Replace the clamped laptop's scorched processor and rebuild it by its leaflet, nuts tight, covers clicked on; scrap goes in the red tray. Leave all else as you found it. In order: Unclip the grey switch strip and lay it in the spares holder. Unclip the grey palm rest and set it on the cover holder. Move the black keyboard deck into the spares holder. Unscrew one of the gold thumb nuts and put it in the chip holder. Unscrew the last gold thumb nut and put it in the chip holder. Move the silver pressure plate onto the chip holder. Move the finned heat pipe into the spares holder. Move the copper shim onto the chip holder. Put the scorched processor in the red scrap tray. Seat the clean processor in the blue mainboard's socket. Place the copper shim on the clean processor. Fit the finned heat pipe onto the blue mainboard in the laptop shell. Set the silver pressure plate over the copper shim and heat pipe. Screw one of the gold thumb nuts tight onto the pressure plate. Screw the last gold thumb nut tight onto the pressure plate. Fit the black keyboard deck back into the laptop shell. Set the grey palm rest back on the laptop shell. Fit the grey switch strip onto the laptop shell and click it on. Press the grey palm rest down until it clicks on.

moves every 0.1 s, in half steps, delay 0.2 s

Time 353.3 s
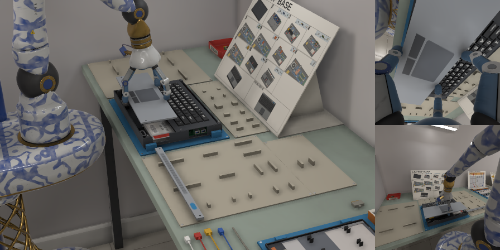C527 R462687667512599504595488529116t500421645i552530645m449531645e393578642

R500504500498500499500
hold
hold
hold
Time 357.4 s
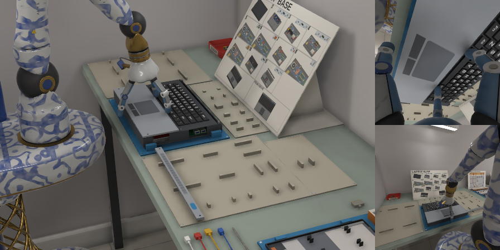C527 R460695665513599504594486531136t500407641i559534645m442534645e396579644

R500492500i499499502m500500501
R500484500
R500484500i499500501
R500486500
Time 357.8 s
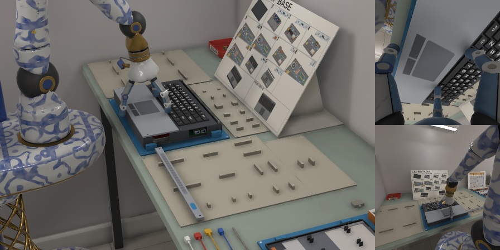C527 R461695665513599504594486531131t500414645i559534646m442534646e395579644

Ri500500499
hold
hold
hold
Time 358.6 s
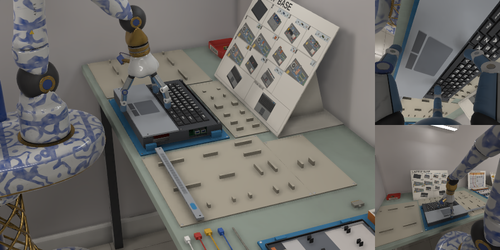C527 R461691663513599504594486531122t500422646i556532647m444533647e393578642

R513498448498500504500t500509500i490494500m510494500
R512500445t500508500i490494499m510494500
R514500446498500504500t500509500i490494495m510494495
R515500447t500510500i490494491m510494491
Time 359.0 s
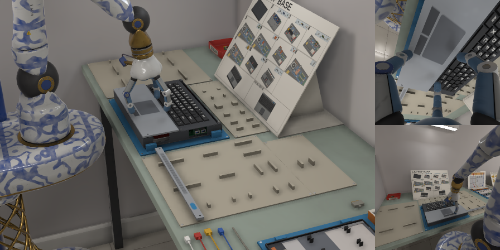C527 R463689653511599504594488531091t500439647i543525647m457525647e392578640

R513500448497500501500t500510500i489494488m511494487
R513500448496500503500t500510500i490494491m510494491
R514500446t500512494i490495495m510495495
R514500446498500504500t500512490i497499498m503498498
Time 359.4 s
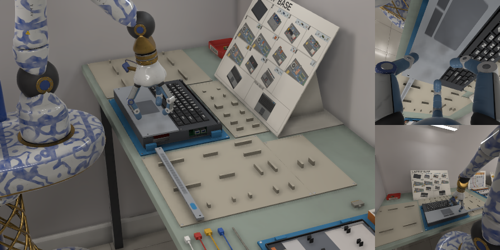C527 R466689642510599503594489532061t500451647i529517636m471517636e395579640

R514500446t500512487i496498499m503498499
R513500448498500504500t500512492m503498500
R513500448t500509496
R514500446t500507499m502499500e532504512
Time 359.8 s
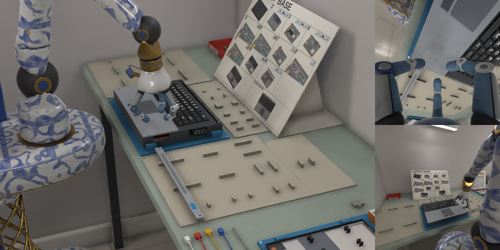C527 R469689630508600503594492532041t500467635i522513632m477513633e400579642

R514500446498500504500t500496502i497498499m504498498e534506513
R513500448t500502498i488493493m512493492e534508508
R511502447t500503499i500500501m499500500
R513500448499500502500
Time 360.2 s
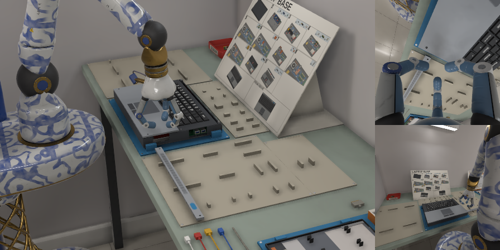C527 R472689619505600502594494532032t500472634i519512632m481511632e407580644

R513500448498500504500
R513502448
R513502448496500503500
R514500446i501500500
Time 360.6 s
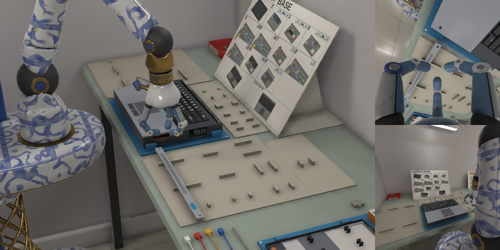C527 R474689608503600502595496532031t500476633i520512633m480511632e415583644

R514500446499500502500
R513502448499500502500
R512506450499502502500
R511512452499502502500
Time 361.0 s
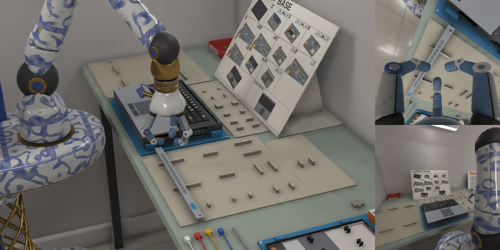C527 R477689596502600501595498533032t500476633i521512633m479511632e423586642

R509526460499500502500
R507540472
R503540486
R500530496498500499500
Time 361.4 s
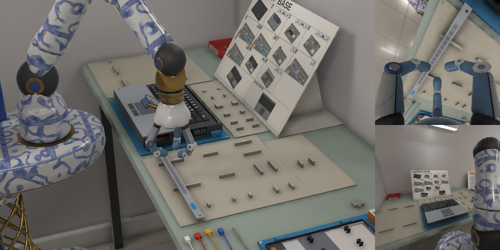C527 R479692588500600501595500532032t500476633i521512633m479512632e431590638

R500516500
hold
hold
hold
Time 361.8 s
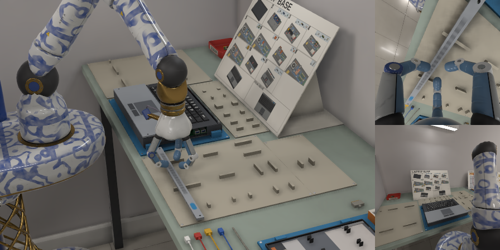C527 R480699586500600500595500532032t500476633i521512633m479512632e435593636

R500500500
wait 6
R504506484
R509514469500502500500
R511520461e531526482
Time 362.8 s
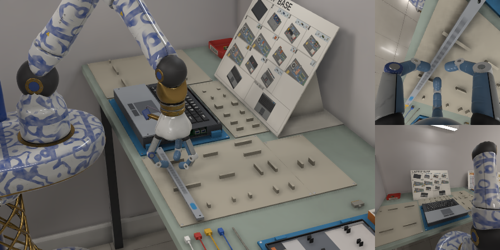C527 R480699585500600500595500532032t500476633i521512633m479512632e435593636

R510520462500502500500
R507518477500502500500
R503516490
R500510500
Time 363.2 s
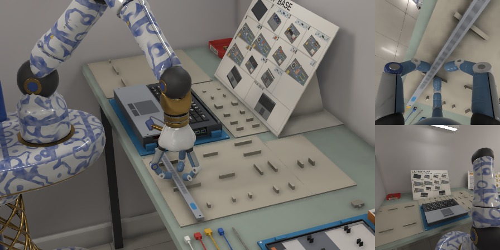C527 R482703577500600500595500531032t500476633i521512633m479512632e441598632

R500504500
R500500500
hold
Rt500503500i497498500m502499500
Rt500505500i495497500m504498500
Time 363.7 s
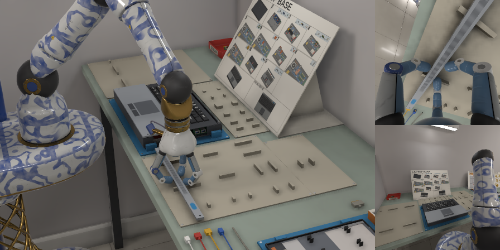C527 R482705577500600500595500531032t500476633i521512633m479512632e442599631

Rm504498500
Rt500500499i499499499m501500500
Rt500501498i497498497m503499498
hold
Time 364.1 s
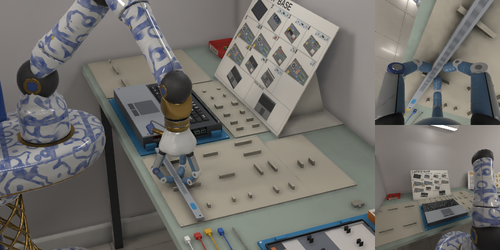C527 R482705577500600500595500531025t500480633i518510634m482511633e442599631

Rt500503499i496498498m503498498
hold
hold
Rt500503499m502498499
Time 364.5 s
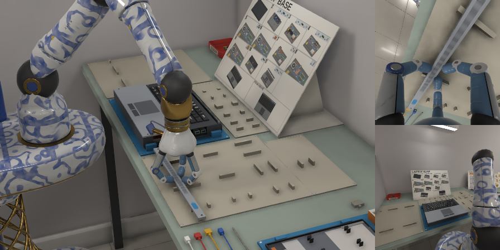C527 R482705577500600500595500531023t500479632i515510631m484510631e442599631

Ri499498499
R500498500
R500490500
R500476500
R500454500
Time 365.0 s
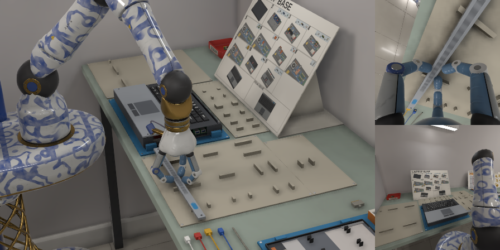C527 R482705577500600500595500531022t500480633i515510631m484510631e442599631

R501438507
R506438537
R512450569
R514472592
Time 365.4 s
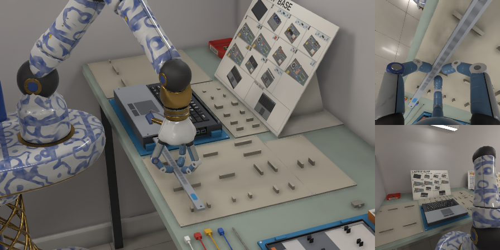C527 R482696577500600500595500531022t500480633i515510631m485510631e438595633

R515490604
R516498606t500503498i500497500m500498500
R516500606500498500500
R516500606e480492544
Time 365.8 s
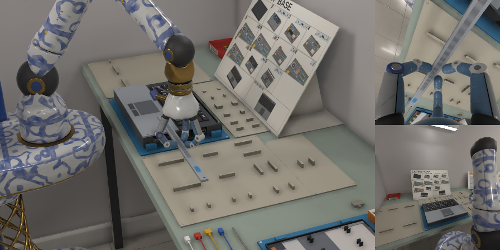C527 R485689596500600500595500530022t500480633i515510631m485510631e430590642

R515500608
R517500609
R516500606
R516500606
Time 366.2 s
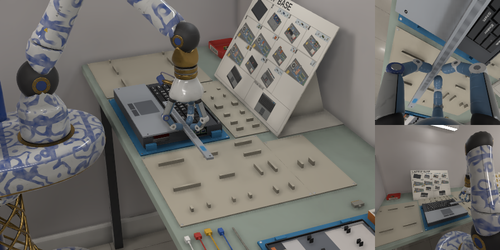C527 R488690619500600499595500531021t500480632i515510632m485510632e426588651

R514500606
R516500606
R516500606501498498500
R515500608
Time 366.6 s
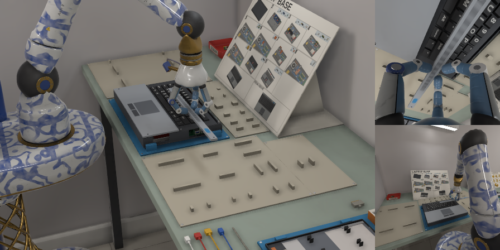C527 R491690639500600500595500531021t500480632i515509632m485510632e423588658

R514500606
R513500598
R511502584e505518538
R507510557
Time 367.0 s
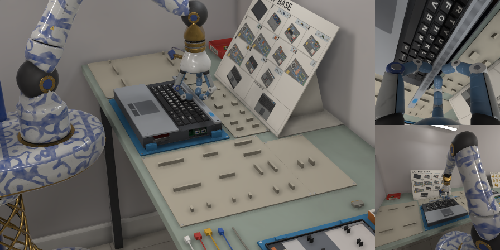C527 R495690665500600499595500532021t500480632i515509632m485510632e424590666

R504516529
R502510510
hold
hold
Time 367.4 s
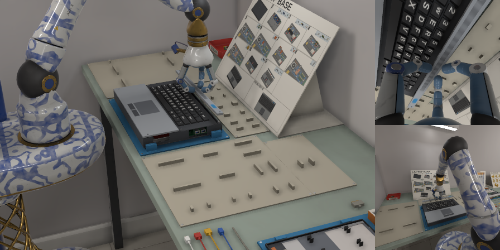C527 R497691678500600499595500532021t500480632i515510632m485510632e425594672

hold
hold
R500508500
R499514502500502500500
R499516502500504500500
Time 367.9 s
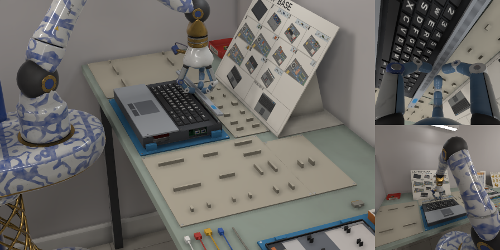C527 R497692678500600500595500532021t500480632i515509632m485510632e425594673

R500514500
R500508500
hold
R500500500
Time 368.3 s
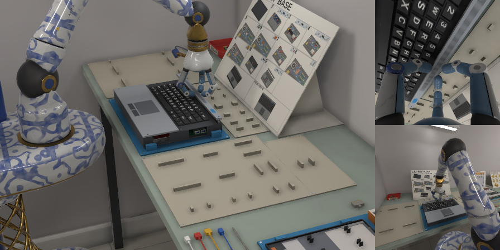C527 R497695679500600500595500530021t500480632i515509632m485510632e426595673

hold
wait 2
R499504497
R499508497
R500508500
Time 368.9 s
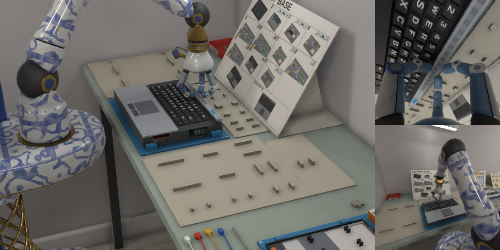C527 R497695679500600500595500530021t500480632i515509632m485510632e426595673

R500508500
Ri500497499m499497500
hold
hold
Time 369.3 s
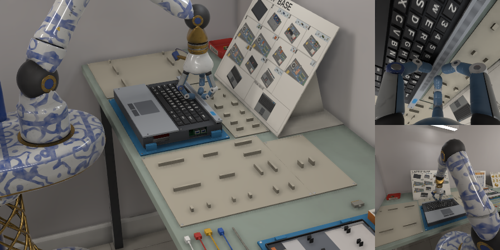C527 R497697678500600500595500530021t500480632i515509632m485510632e427595674

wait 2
Rt500501500i500498500m500499500
Rt500499500i500499500m501500500
Ri501501500m499500500
Rt500498500i502501500m498501500
Rt500497500i503501500m497501500
Rt500496500i503502500m497502500
Rt500495501i503502500m496502500
Rt500495501
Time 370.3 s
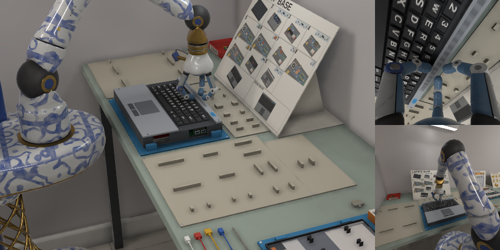C527 R497697678500600500595500530025t500479631i516511632m483511632e427595674

Rt500496501
Rt500497501
hold
Rt500498501
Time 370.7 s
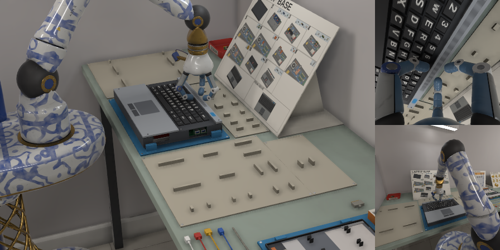C527 R497697678500600500595500530032t500474631i519512632m480513632e427595674

R500500500
R500498500
R500496500t500499501
Rt500500501
Rt500502500i502500500
Rt500503500m499500500
Rm499500501
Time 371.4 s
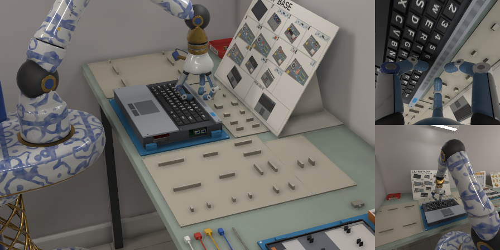C527 R497697678500600500595500530034t500472632i519512632m480513632e427595674

R500494500i502500500
R500486500499500502500
R496486496498500508500
R490492493496500513500
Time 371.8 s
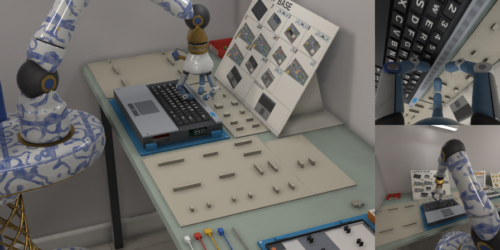C527 R497697678500600500595500530034t500475632i521512632m479513632e427595674

R488500492493498519500
R487502494494498521500
R489506495496498516500
R494512495497498510500
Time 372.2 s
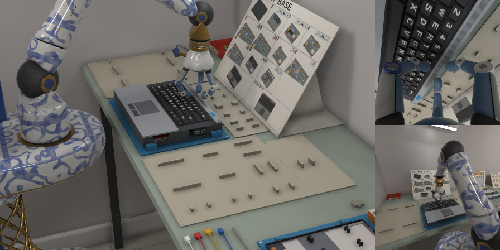C527 R495695677491600497595509531035t500475632i522512632m478513633e429596674

R496514498
R498518499m499500501
R498522499i500501501
R497524501i500502502
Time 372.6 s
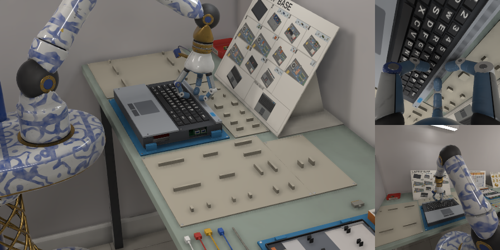C527 R493696676484599494593517532034t500475632i522512631m479513631e432599675

R496526500i499502503m498501503
R496524500i500503504m498502504
Ri500504505m498502505
Ri500504506m498503506
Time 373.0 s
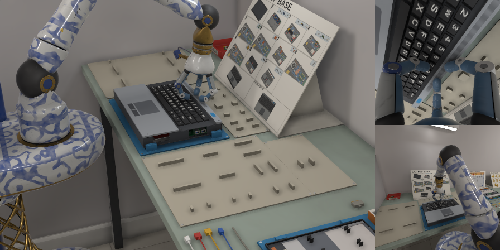C527 R494697676485599495593516532033t500475632i522511629m479511629e432599675

Ri500505507
Rm498503507
Ri501506507m498504507
R496516498t500494500i508510507m492508506
R496502498t500490504i515515512m484512512
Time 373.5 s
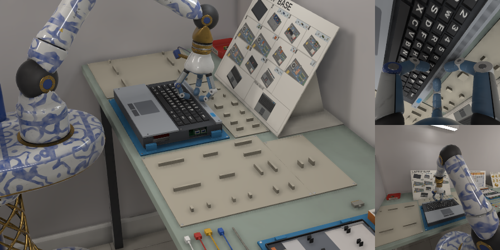C527 R494696677486599495593515532033t500475632i521511631m478511631e432599675

R495486497t500486511i522519517m477516517
R490472497499502502500t500488512i523518515m476515515
R470476492501500498500i522515510m477513510
R439488478501500494500
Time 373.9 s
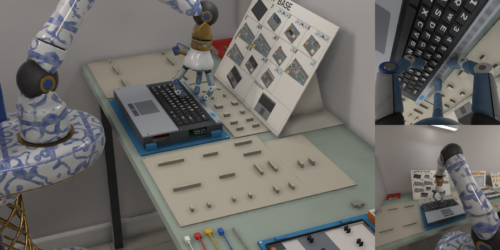C527 R493693676485599495593516532058t500462641i529521643m469520643e431598674

R417494469503500490500t500498501m498500500
R408496469503500490500t500499499i495492497m509493497
R409496468503500490500i491489497m511492497
R409494468503500490500i492491497m507495497
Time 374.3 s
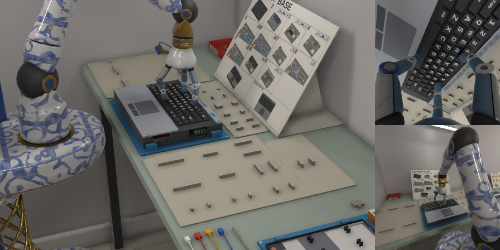C527 R479691671490599497594510532088t500457646i547533649m453529649e419589668

R414498470503498490500
R426504474502498492500m501499499
R449510481501500494500t500500501
R476518490
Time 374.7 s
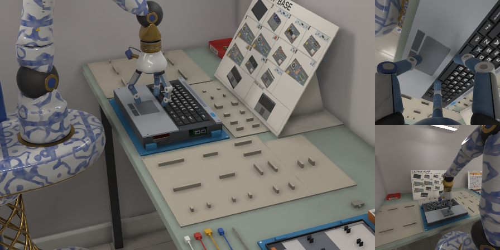C527 R460691665498600500594502533071t500457645i538522646m462522646e401580651

R494520499
R500518500
R498518499
R501522498
